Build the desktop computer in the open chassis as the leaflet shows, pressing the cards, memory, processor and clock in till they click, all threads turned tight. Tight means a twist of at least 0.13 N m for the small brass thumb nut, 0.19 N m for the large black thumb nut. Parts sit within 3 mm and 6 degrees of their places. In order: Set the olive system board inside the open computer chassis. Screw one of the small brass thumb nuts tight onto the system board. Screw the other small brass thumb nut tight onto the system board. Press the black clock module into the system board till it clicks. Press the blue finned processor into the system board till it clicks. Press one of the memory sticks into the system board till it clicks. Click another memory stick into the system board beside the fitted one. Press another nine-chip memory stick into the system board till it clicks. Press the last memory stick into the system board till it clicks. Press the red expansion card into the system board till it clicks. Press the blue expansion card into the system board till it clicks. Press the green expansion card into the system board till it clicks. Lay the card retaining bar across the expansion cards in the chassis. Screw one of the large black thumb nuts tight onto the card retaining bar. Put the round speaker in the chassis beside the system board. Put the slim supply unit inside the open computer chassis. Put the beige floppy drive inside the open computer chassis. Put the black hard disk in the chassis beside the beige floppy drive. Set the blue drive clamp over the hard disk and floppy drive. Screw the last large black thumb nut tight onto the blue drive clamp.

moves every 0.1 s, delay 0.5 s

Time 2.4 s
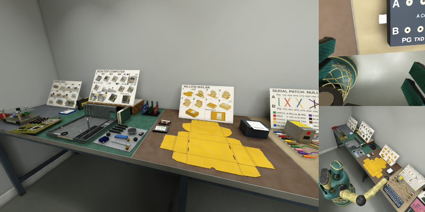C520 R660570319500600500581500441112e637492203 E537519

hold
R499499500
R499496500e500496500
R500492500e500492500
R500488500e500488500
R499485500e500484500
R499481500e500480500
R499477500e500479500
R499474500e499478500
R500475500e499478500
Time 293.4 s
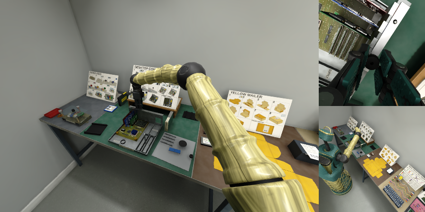C536 R455642447500600500523500597021e530544362 E490535

R499500499499555500500
R499500499499554500500
R499500499499554500500e488494494
R499500499499555500500
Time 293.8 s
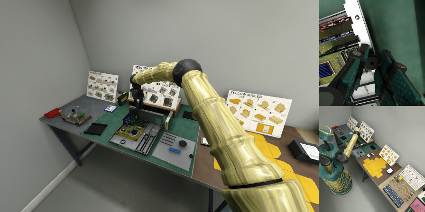C536 R455642447500600500587500549021e526541360 E490535

R499500499500556500500
R499500499500557500500e485494493
R499500499500557500500
R499500499500557500500
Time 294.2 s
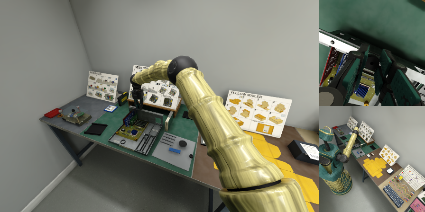C536 R455642447500600500595500469021e520537358 E490535

R499499499500542500500
R499499499500519500500
hold
hold
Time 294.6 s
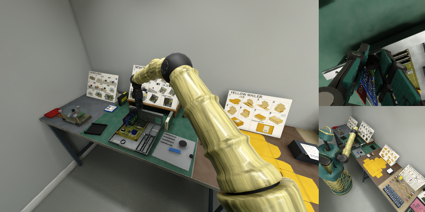C536 R455642447500600500540500408021e514534354 E490535

R499499499500499500511
hold
hold
R500500500
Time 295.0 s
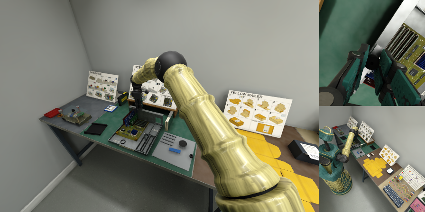C536 R455642447500600500491500400021e508532351 E490535

R500500500500495500500
R500500500500474500500e512503506
R500500500500453500500
R501500500500444500500
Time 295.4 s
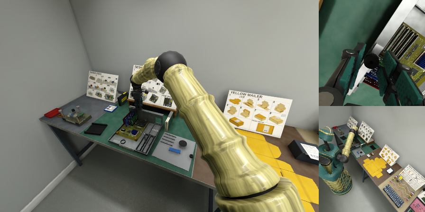C536 R455642447500600500492500400032e508532351 E490535

R500499500500443500500
R500499500500443500500
R500500499500444500500e517508508
R500500499499446500500
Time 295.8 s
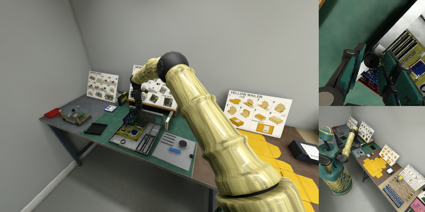C536 R455642447500600500518500402032e510533353 E490535

R500500500500446500500
R500500500500445500500
R499500499500445500500e515510507
R500500500500446501500
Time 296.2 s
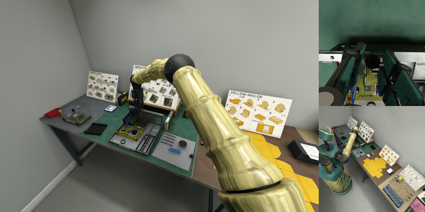C536 R455642447500600500586500450032e517535356 E490535

R501500501500445501500
R500500500500445500500
R499499499500446500500e510510505
R499499499500446500500
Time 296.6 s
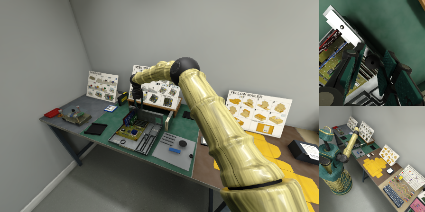C536 R455642447501600499596500529032e523539359 E490535

R501501500500445500500
R500501500500445500500e510511504
R499500500500447500500
R500499500500448500500
